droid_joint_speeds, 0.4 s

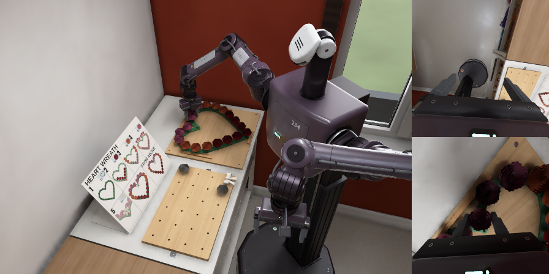R joints 71 106 -115 73 -49 17 -25, 153 -705 41, 0 0 -100, -100 5 0, 49. L joints 165 50 -141 125 -79 42 -165, 372 255 385, 0 0 -100, 72 -70 0, 110. Torso joints 801. Base. Camera 768 614 1213, -34 -65 -67, -87 50 -4

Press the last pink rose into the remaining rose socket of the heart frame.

[-0.01, -0.13, -0.20, -0.10, 0.21, 0.08, 0.10, 0.69, -0.01, -0.02, 0.01, -0.01, 0.01, 0.01, 0.01, 0.00, 0.000, 0.000, 0.000, 0.000]
